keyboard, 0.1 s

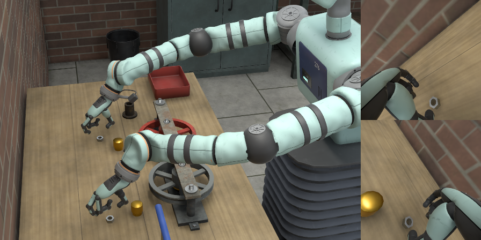R -256 935 1412, 0 100 0, -86 0 -51, 33, tips 12 8 92, 12 71 93, 5 36 62. L -182 935 1036, 0 100 0, 86 0 51, 33, tips 13 -8 92, 13 -71 92, 5 -37 62. Base. Camera 970, 0 53 85, 100 0 0

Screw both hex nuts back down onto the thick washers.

R> f7 x4 thumb 1 5 -1 index 1 -6 -1 L> d1 f8 q1 x4 thumb 0 -6 -2 index 0 5 -1
